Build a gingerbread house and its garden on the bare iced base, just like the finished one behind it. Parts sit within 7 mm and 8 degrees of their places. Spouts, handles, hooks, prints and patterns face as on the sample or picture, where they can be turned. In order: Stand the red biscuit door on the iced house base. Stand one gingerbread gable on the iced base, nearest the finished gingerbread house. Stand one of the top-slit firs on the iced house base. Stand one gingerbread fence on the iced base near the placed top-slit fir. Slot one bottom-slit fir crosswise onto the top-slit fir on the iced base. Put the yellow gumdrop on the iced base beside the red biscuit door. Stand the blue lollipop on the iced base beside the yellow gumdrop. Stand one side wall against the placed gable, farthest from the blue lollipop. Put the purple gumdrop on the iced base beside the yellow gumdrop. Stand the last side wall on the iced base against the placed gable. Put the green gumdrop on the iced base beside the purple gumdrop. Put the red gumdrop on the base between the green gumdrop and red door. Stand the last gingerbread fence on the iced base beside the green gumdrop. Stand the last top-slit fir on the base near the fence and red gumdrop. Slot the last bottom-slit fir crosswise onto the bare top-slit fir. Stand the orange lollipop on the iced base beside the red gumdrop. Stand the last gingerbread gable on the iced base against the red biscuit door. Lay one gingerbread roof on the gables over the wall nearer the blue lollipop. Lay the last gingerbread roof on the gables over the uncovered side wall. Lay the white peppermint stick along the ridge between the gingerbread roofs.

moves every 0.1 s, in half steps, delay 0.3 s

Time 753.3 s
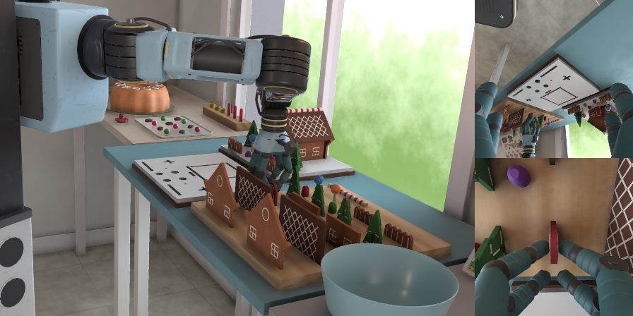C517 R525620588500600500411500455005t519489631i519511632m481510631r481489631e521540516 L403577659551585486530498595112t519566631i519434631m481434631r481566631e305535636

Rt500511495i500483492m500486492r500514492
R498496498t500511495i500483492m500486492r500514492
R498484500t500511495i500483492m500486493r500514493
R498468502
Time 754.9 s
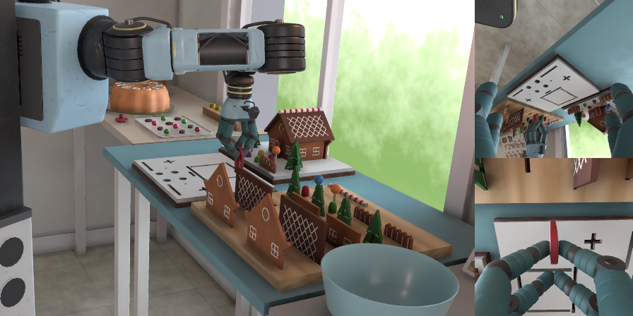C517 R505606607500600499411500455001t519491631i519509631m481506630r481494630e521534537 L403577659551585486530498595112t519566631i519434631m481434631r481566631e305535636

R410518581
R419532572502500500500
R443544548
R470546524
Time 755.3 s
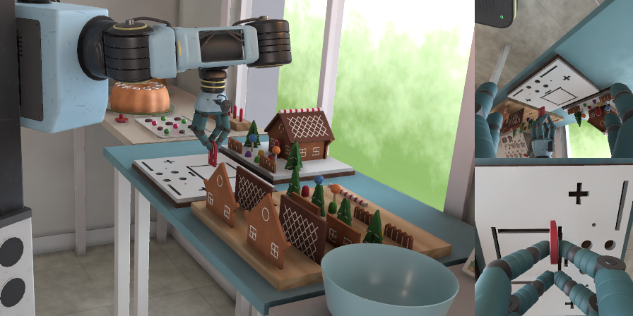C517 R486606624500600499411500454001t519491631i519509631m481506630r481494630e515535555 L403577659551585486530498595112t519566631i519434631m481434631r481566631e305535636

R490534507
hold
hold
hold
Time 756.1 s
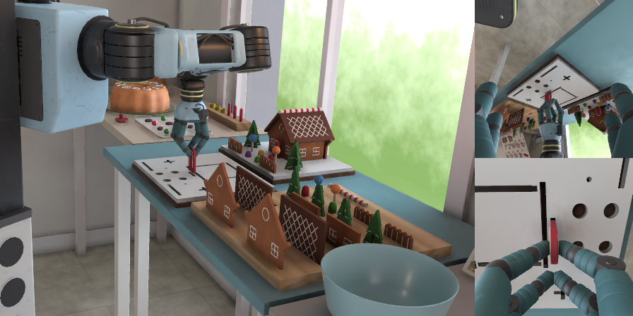C517 R475615635500600500411500454001t519491631i519509631m481506630r481494630e507540568 L403577659551585486530498595112t519566631i519434631m481434631r481566631e304535636

hold
R502500496
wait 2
R502500498
R502502498498500504500
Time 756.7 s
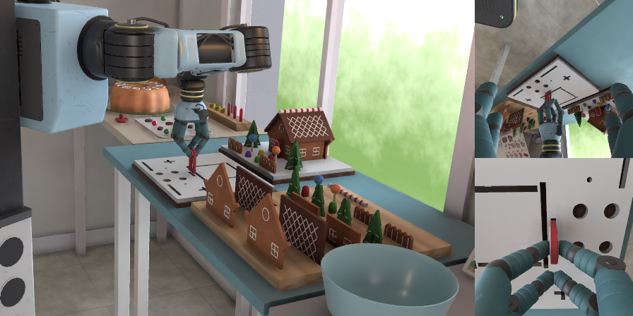C517 R475615634500600500411500454001t519491631i519509631m481506630r481494630e507540568 L403577659551585486530498595112t519566631i519434631m481434631r481566631e304535636

R502504498
R502508496
R502510496
R502512496
R500512498
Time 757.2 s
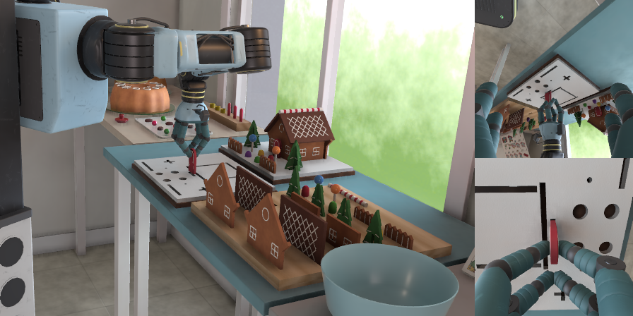C517 R475616634498600499411498454001t519491631i519509631m481506630r481494630e507540568 L403577659551585486530498595112t519566631i519434631m481434631r481566631e304535636

R500514498
hold
R500506496
hold
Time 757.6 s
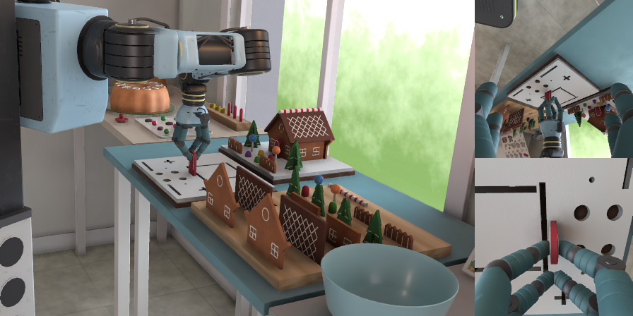C517 R475618634498600499411498454001t519491631i519509631m481506630r481494630e507541568 L403577659551585486530498595112t519566631i519434631m481434631r481566631e304535636

hold
hold
Rt500508497i500487494m500490495r500510495
Rt500503499i500495498m500497498r500503498
Rt500499500i500501500m500501500r500499500
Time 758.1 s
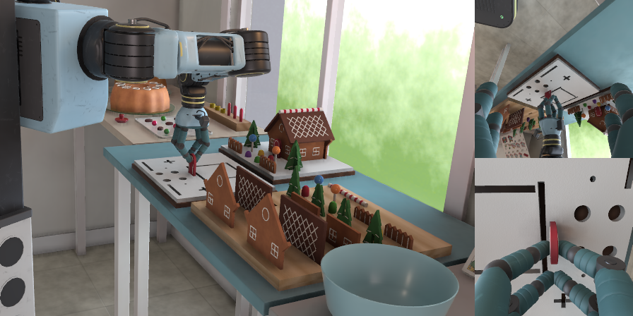C517 R475619634498600499411498454001t519491631i519509631m481506630r481494630e507542568 L403577659551585486530498595112t519566631i519434631m481434631r481566631e304535636

Rt500497500i500503500m500503500r500497500
Rt500495500i500505500m500505500r500495500
Rt500491499i500509499m500509500r500491500
Rt500493500i500507500m500509501r500491501
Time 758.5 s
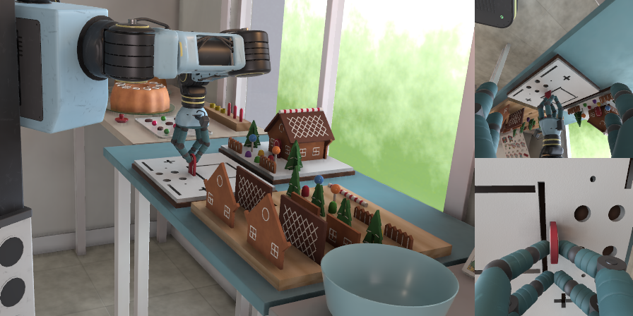C517 R475619634498600499411498454004t519490631i519511631m481507630r481493630e507542568 L403577659551585486530498595112t519566631i519434631m481434631r481566631e304535636

Rt500496500i500504500
R502494496
R505474492m500502500r500498500
R513448481
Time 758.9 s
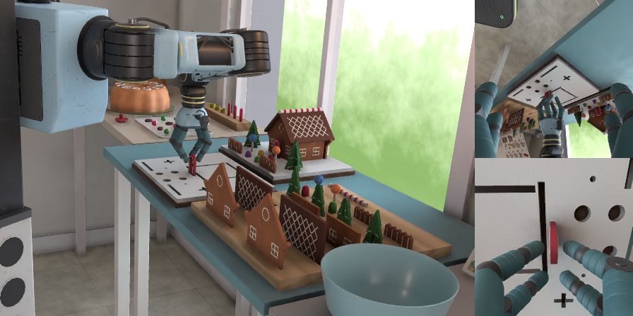C517 R475619634498600499411498454020t519482631i519518631m481515631r481485631e507542568 L403577659551585486530498595112t519566631i519434631m481434631r481566631e304535636

R529432454e531460456
R549432424
R563446401
R572462388
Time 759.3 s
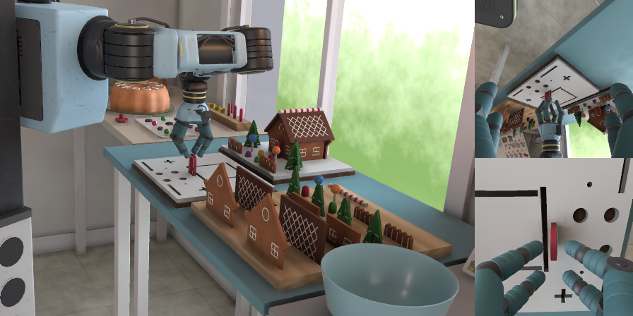C517 R476614633498600499411498454020t519482631i519518631m481517631r481483631e508540567 L403577659551585486530498595112t519566631i519434631m481434631r481566631e304535636

R574474384
R573480380
R572480380
R570482381
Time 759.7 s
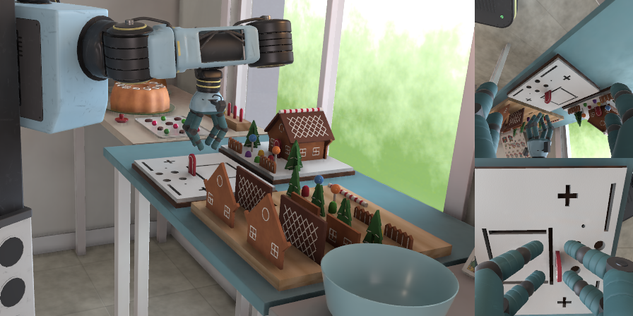C517 R487605617498600500411499454020t519482631i519518631m481518631r481482631e517534551 L403577659551585486530498595112t519566631i519434631m481434631r481566631e304535636

R569480379498500498500
R569480379
R567480377
R565482377
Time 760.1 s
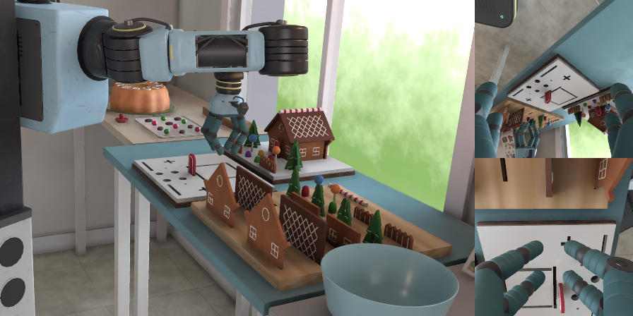C517 R499601597498600500411498454020t519482631i519518631m481518631r481482631e522534527 L403577659551585486530498595112t519566631i519434631m481434631r481566631e304535636

R561482375
R559482375
R555480374
R551480372e422534393
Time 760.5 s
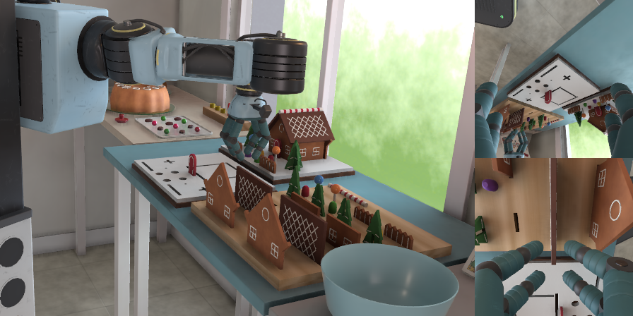C517 R511598577499600501411499454020t519482631i519518631m481518631r481482631e518538503 L403577659551585486530498595112t519566631i519434631m481434631r481566631e305535636

R545480368498500498500e415540406
R536480367
R520482364
R504482363e390510424
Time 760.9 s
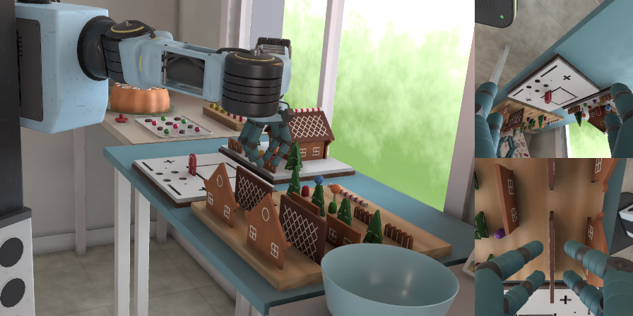C517 R520595555499600501411499454020t519482631i519518631m481518631r481482631e507543482 L403577659551585486530498595112t519566631i519434631m481434631r481566631e305535636

R488486363498502498500e378486429
R478490367e373476437
R476504391e391486456
R480518423
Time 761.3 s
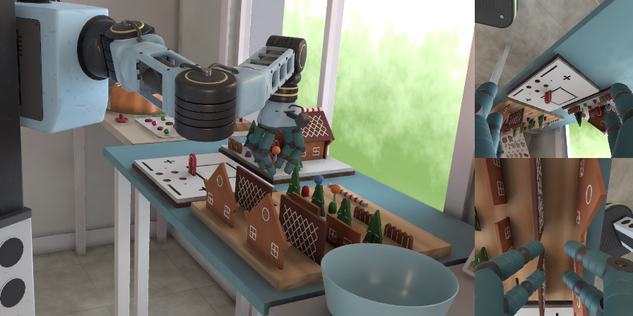C517 R524592533499600501411500454020t519482631i519518631m481518631r481482631e490549468 L403577659551585486530498595112t519566631i519434631m481434631r481566631e305535636

R489520457
hold
hold
hold
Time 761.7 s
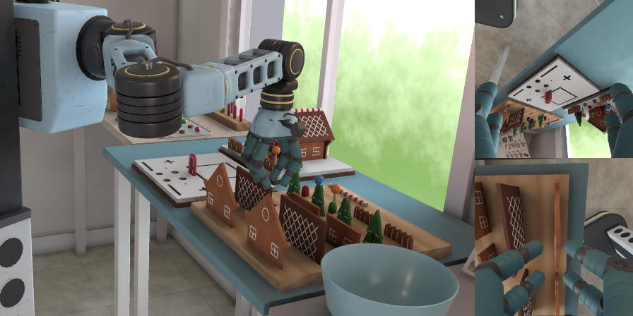C517 R520593515500600501411500455020t519482631i519518631m481518631r481482631e471547459 L403577659551585486530497595112t519566631i519434631m481434631r481566631e305535636

hold
hold
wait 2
R498500500
hold
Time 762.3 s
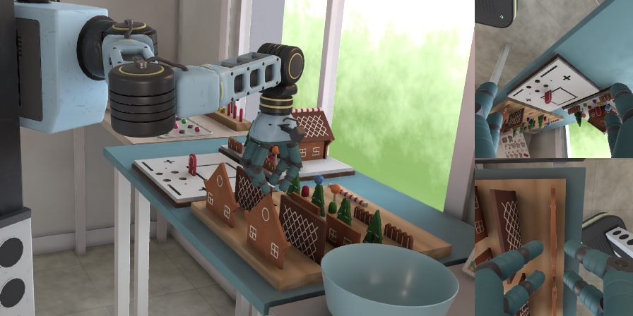C517 R520594514500600500411500455020t519482631i519518631m481518631r481482631e468546458 L403577659551585486530498595112t519566631i519434631m481434631r481566631e305535636

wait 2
R500518498
R500536500500498500500
R500556500e496504498
R498564500e496504498
R498556498e498504500
R498542498e498506500
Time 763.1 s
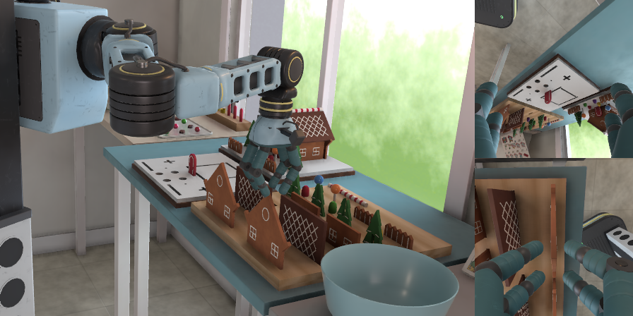C517 R520596514500600500411500455020t519482631i519518631m481518631r481482631e468546458 L403577659551585486530498595112t519566631i519434631m481434631r481566631e305535636

R498522498e498504500
hold
hold
hold
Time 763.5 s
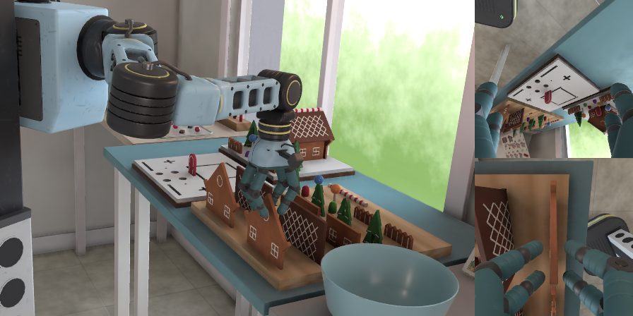C517 R520606514499600500411499454020t519482631i519518631m481518631r481482631e468547458 L403577659551585486530498595112t519566631i519434631m481434631r481566631e305535636

Rt500505500i500495500m500496500r500504500
hold
Ri500495500m500496500r500504500
Rt500505500i500494500m500496500r500504500
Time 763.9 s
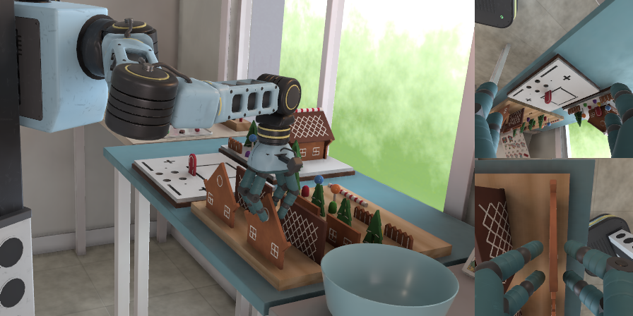C517 R520607514500600500411500454020t519482631i519518631m481518631r481482631e468547459 L403577659551585486530498595112t519566631i519434631m481434631r481566631e305534636

Rt500505500i500495500m500496500r500504500
Ri500495500m500496500r500504500
Rt500505500i500494500m500496500r500504500
Rt500499500i500499499m500496500r500504500
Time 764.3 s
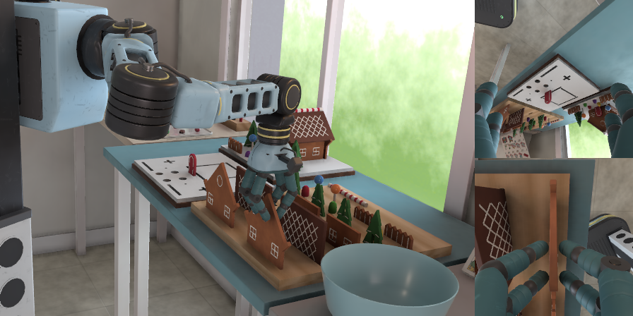C517 R520607514500600500411500454008t519488631i519512631m481513631r481487631e468547459 L403577659551585486530498595112t519566631i519434631m481434631r481566631e305534636

Rt500502499i500496498m500498499r500502499
Rt500505497i500491496m500494497r500506497
Rt500509496i500487494m500490495r500511495
Rt500509496i500486493m500488494r500512494
R500496500i500486494
R500482500m500489495
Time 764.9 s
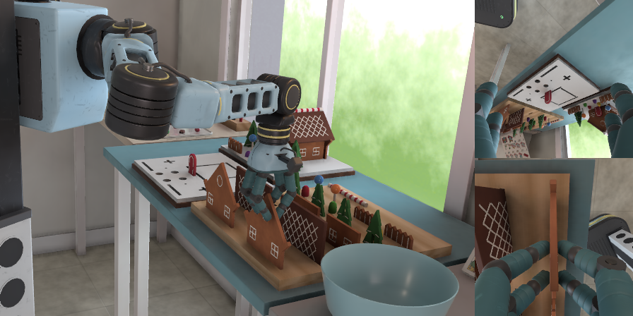C517 R520607514500600500411500454003t519491631i519509631m481510631r481490631e468547459 L403577659551585486530498595112t519566631i519434631m481434631r481566631e305534636

R500464500r500511495
R498436500
R500412500e504498500
R503388508e518484501
R508380522e541466507
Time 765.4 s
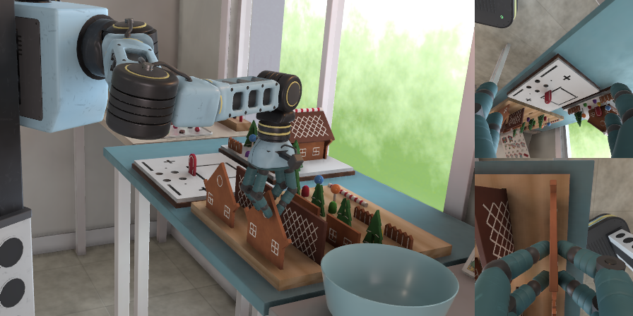C517 R520605514500600500411500454002t519491631i519509631m481509630r481491630e468547458 L403577659551585486530498595112t519566631i519434631m481434631r481566631e305534636

R516396555500500500500e573442517
R524426588e601446537
R519460617e618466552
R508484632
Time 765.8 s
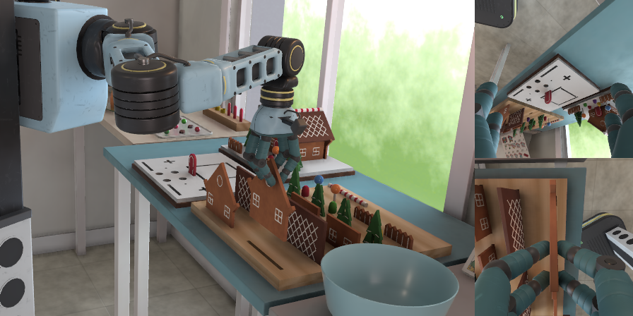C517 R520588516500600500411500454002t519491631i519509631m481509630r481491630e470544459 L403577659551585486530498595112t519566631i519434631m481434631r481566631e305535636

R494496639
R486498639
R482498640
R480500640
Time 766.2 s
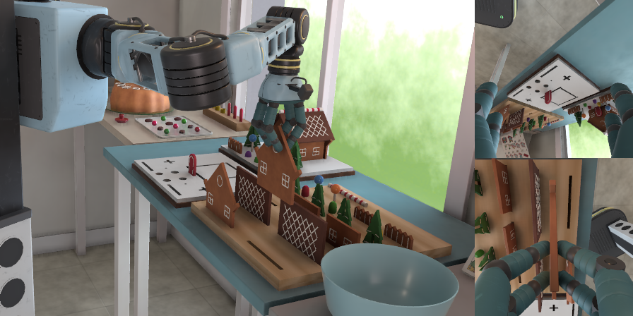C517 R524578533500600499411500454002t519491631i519509631m481509630r481491630e489537466 L403577659551585486530498595112t519566631i519434631m481434631r481566631e305535636

R478500640
R478500640
R476498638
R476500638e548504637 Le502500500
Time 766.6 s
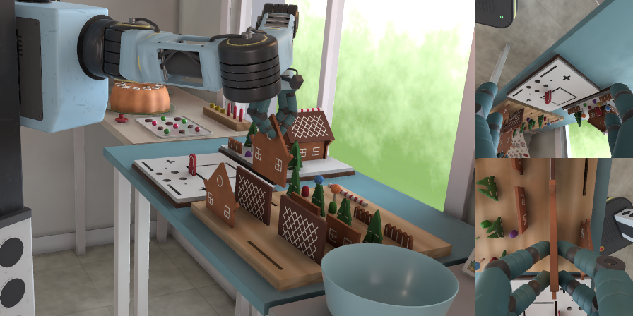C517 R521578557500600499411499454002t519491631i519509631m481509630r481491630e508536483 L403577659551585486530497595112t519566631i519434631m481434631r481566631e305535636

R476498638
R476498638
R476498638
R476500638
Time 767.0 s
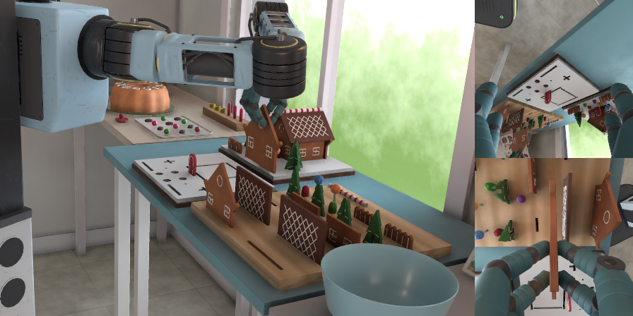C517 R518578581499600499411499454002t519491631i519509631m481509630r481491630e519538506 L403577659551585486530497595112t519566631i519434631m481434631r481566631e305535636

R474500638
R474500638
R474500636
R476506634
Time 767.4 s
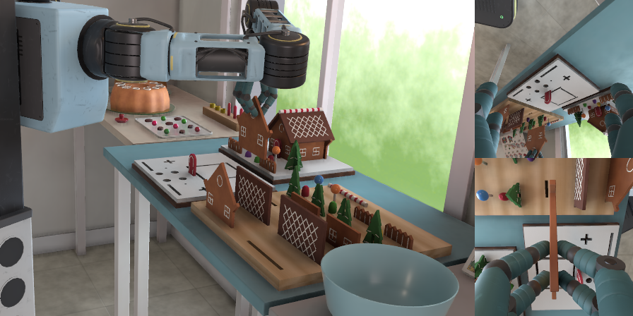C517 R514578604499600499411499454002t519491631i519509631m481509630r481491630e522538530 L403577659551585486530497595112t519566631i519434631m481434631r481566631e305535636

R477528626
R480556614
R486588581
R494608551
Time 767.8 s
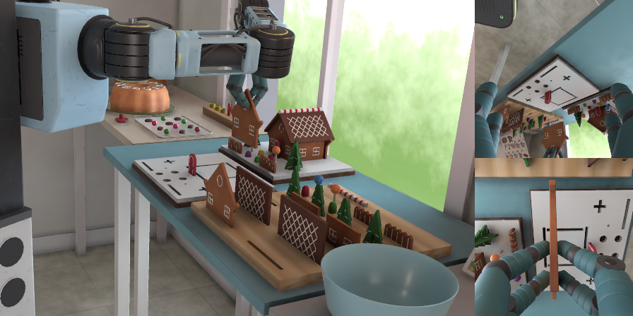C517 R510579628499600499411499454002t519491631i519509631m481509630r481491630e516538554 L403577659551585486530498595112t519566631i519434631m481434631r481566631e304535636

R499602520
R500582506
R502546498
R502522496
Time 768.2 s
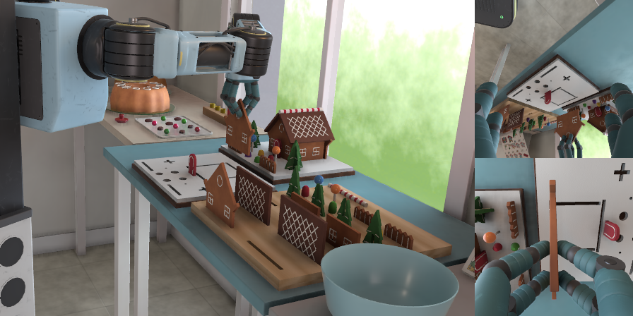C517 R506591645499600499411499454002t519491631i519509631m481509630r481491630e507542568 L403577659551585486530498595112t519566631i519434631m481434631r481566631e304535636

hold
hold
hold
R500498498
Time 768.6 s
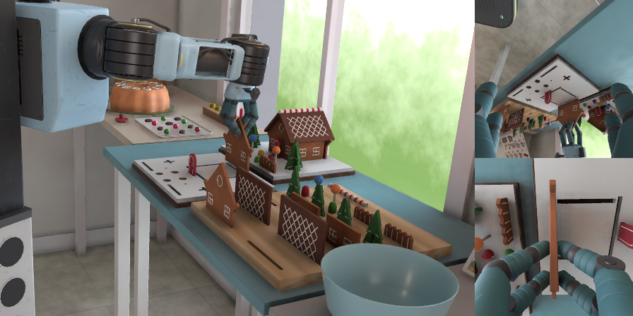C517 R507602646500600500411500454002t519491631i519509631m481509630r481491630e506546569 L403577659551585486530498595112t519566631i519434631m481434631r481566631e304535636

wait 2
R500502496498500502500
R500504496
R500508496
R500510496
R500512496
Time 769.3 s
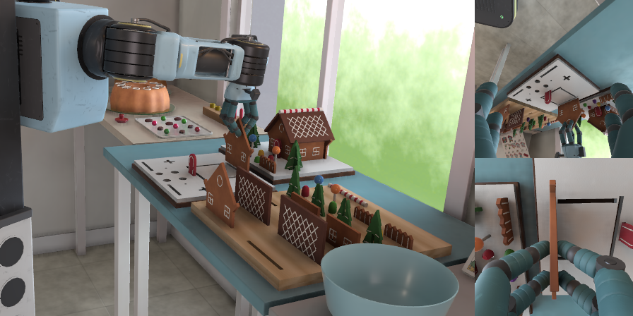C517 R507602646500600500411500454002t519491631i519509631m481509630r481491630e506546569 L403577659551585486530498595112t519566631i519434631m481434631r481566631e304535636

R500512496
R502510498
R500508498
hold
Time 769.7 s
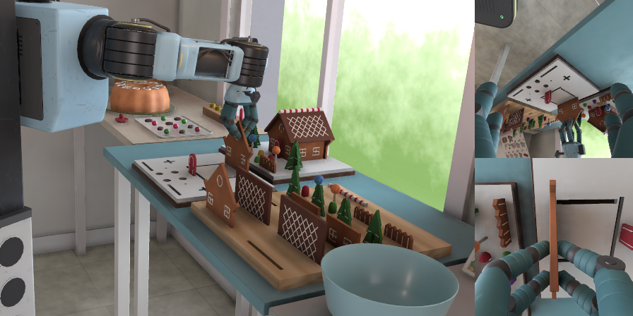C517 R507604646499600499411499454002t519491631i519509631m481509630r481491630e506547569 L403577659551585486530498595112t519566631i519434631m481434631r481566631e304535636

hold
hold
hold
hold
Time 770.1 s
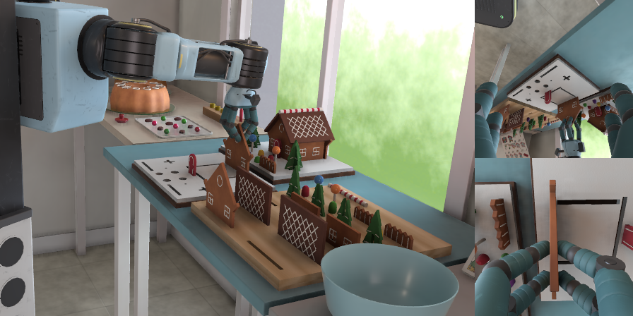C517 R507606646499600499411499454002t519491631i519509631m481509630r481491630e505548569 L403577659551585486530498595112t519566631i519434631m481434631r481566631e304535636

R502498496
hold
hold
R500498496
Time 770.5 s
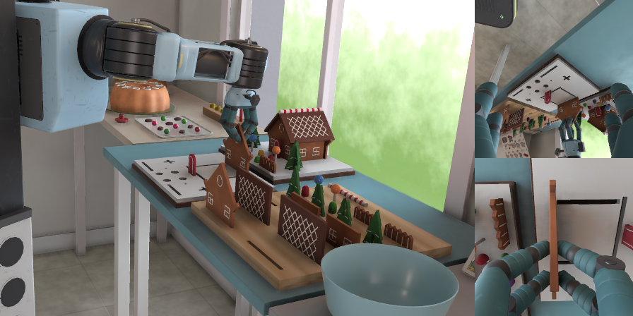C517 R507606646499600499411499454002t519491631i519509631m481509630r481491630e505548569 L403577659551585486530498595112t519566631i519434631m481434631r481566631e304535636

hold
hold
hold
Rt500507497i500488495m500491496r500510496
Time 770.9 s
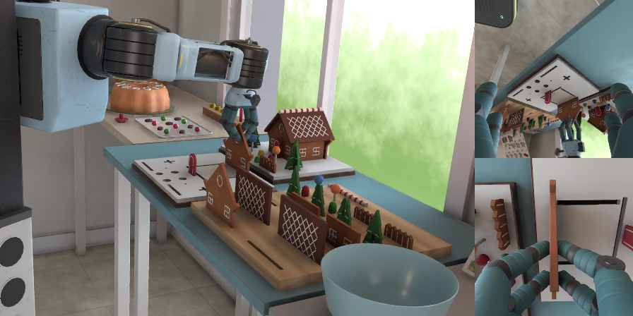C517 R507606646499600499411499454002t519491631i519509631m481509630r481491630e506548569 L403577659551585486530498595112t519566631i519434631m481434631r481566631e304535636

Rt500503499i500495498m500496498r500504498
Rt500499500i500501500m500501500r500499500
Rt500497500i500503500m500503500r500497500
Rt500495500i500505500m500504500r500495500
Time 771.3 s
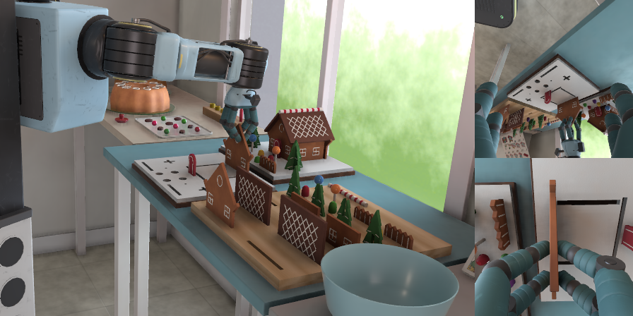C517 R507606645499600499411499454002t519491631i519509631m481509630r481491630e506548569 L403577659551585486530498595112t519566631i519434631m481434631r481566631e304535636

Rt500493500i500509499m500508500r500492500
Ri500507499m500506500r500494500
hold
R500498496i500501500
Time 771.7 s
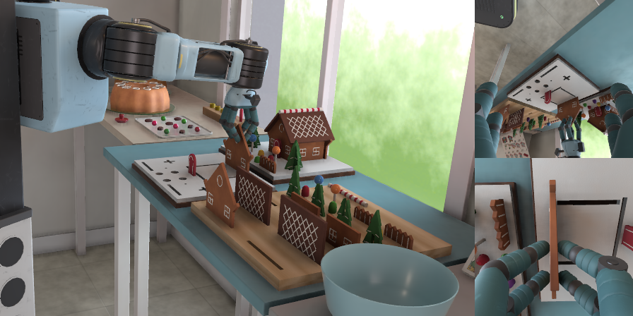C517 R507606645499600499411499454006t519489631i519511632m481511631r481489631e506548569 L403577659551585486530498595112t519566631i519434631m481434631r481566631e304535636

R500478496
R502452496
R509420483
R520400466
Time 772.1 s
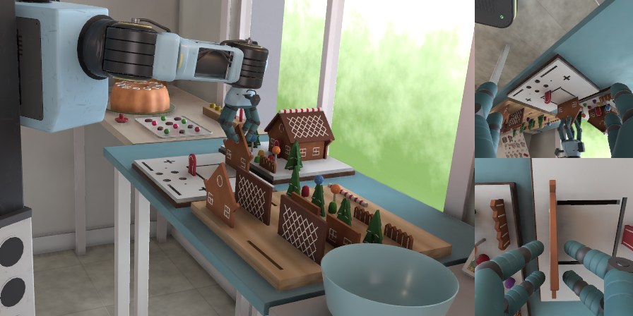C517 R507606645499600499411499454020t519482631i519518631m481518631r481482631e506548569 L403577659551585486530498595112t519566631i519434631m481434631r481566631e304535636

R537410435
R554436410
R564472389
R572498380
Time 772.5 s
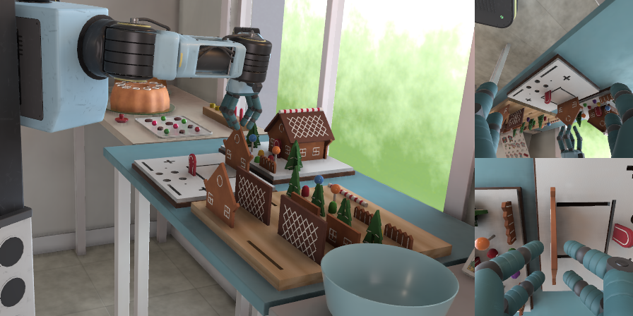C517 R508595644499600499411499454020t519482631i519518631m481518631r481482631e508543567 L403577659551585486530498595112t519566631i519434631m481434631r481566631e304535636

R571512378
R571516378
R570516381
R569518379
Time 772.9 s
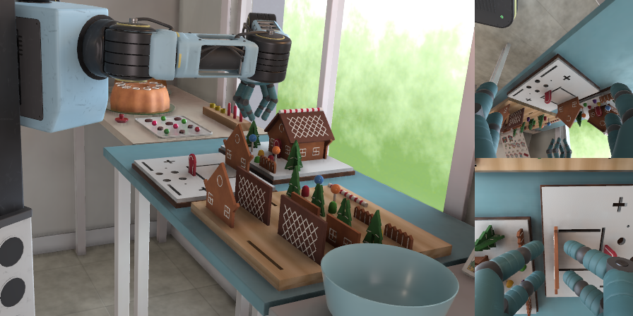C517 R518587627500600500411499454020t519482631i519518631m481518631r481482631e517541551 L403577659551585486530498595112t519566631i519434631m481434631r481566631e304535636

R572518380
R572516380
R570516381500500500500
R570516381
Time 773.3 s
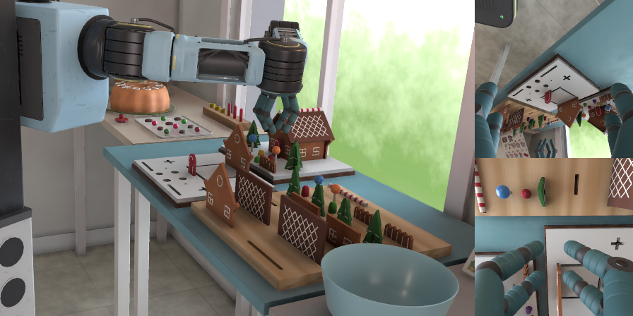C517 R530590607499600500411499454020t519482631i519518631m481518631r481482631e522542531 L403577659551585486530498595112t519566631i519434631m481434631r481566631e304535636

R568516381500500498500
R570516383
R568516383
R568518383
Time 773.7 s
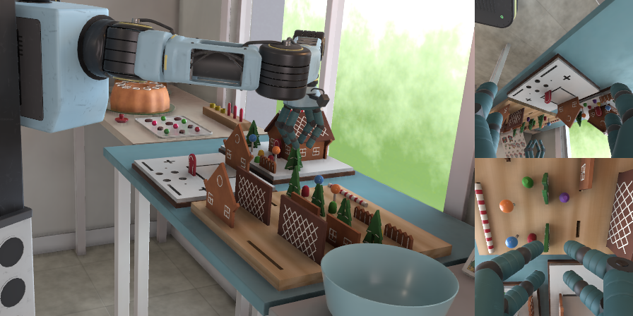C517 R542593587499600500411499454020t519482631i519518631m481518631r481482631e521542513 L403577659551585486530498595112t519566631i519434631m481434631r481566631e304535636

R566528385
R562540391
R548552416
R530558448
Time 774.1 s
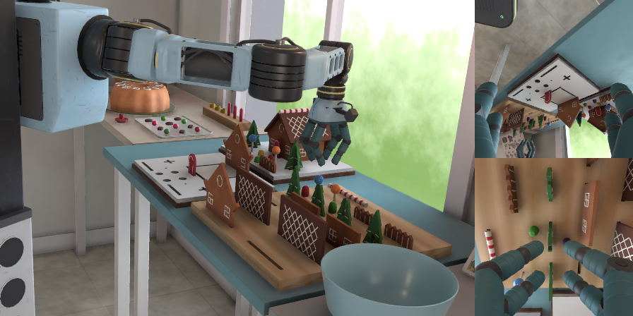C517 R555596567499600500411500454020t519482631i519518631m481518631r481482631e517540500 L403577659551585486530498595112t519566631i519434631m481434631r481566631e305535636

R514546477
R503526492
hold
hold
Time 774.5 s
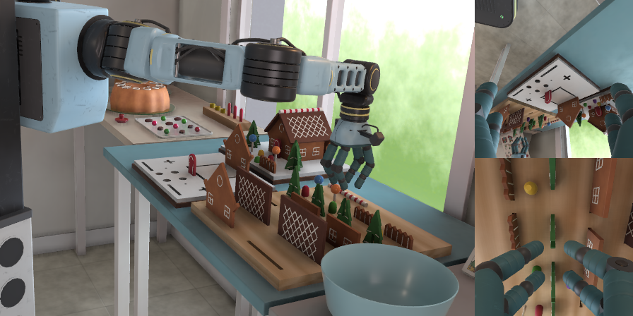C517 R564605552499600500411499454019t519482631i519518631m481518631r481482631e515540494 L403577659551585486530498595112t519566631i519434631m481434631r481566631e305535636

hold
R498498498
hold
R498498500
